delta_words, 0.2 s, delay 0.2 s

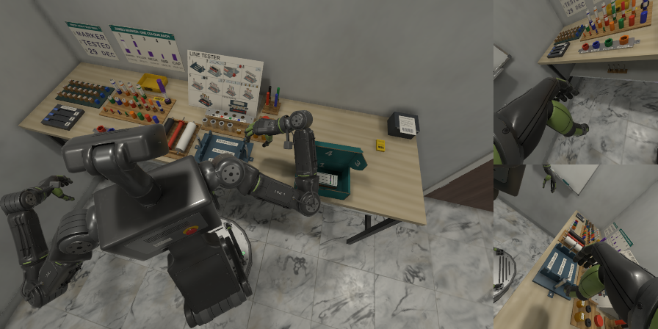R 27 752 533, -25 97 7, -94 -26 24, 54, tips 15 12 124, 21 81 125, 4 82 125, -12 82 121, -28 84 109. L -765 848 363, 9 99 11, 48 5 -88, 67, tips 15 -6 125, 21 -88 125, 4 -88 125, -13 -88 121, -27 -90 109. Base. Camera 1783, -2 87 49, 100 2 0

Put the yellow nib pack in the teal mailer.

R near 1 tipaway 0 close 1t500500500i500500500m500499500r500500500l500499501 L up 1 tipaway 0 open 1t500500500i500500500m500500500r500500500l500500500 B402443459
